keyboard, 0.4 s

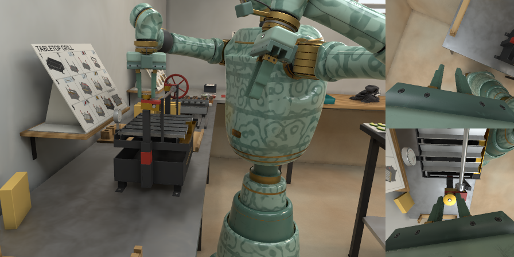R -135 153 933, -1 100 -1, 99 1 16, 29. L 123 93 620, -34 93 -15, -9 13 99, 28. Base. Camera 484, 1 27 96, 100 -3 0

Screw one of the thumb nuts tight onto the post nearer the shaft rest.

R> e39 z15
